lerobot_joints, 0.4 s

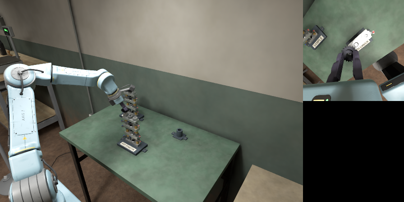R joints -68 46 -78 105 -119 -54 20, 578 116 246, 38 -20 -90, -49 -87 -2, 24. Torso joints 492. Base. Camera -26 -592 767, 67 58 -47, 63 -77 -5
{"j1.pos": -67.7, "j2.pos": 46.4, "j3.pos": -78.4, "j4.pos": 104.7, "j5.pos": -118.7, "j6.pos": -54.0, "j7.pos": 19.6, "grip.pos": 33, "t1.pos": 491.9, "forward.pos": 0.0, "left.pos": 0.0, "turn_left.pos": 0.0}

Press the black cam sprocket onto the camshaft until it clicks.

{"j1.pos": -66.5, "j2.pos": 45.7, "j3.pos": -78.0, "j4.pos": 105.1, "j5.pos": -118.6, "j6.pos": -53.2, "j7.pos": 17.4, "grip.pos": 0, "t1.pos": 491.9, "forward.pos": 0.1, "left.pos": 0.0, "turn_left.pos": 0.0}
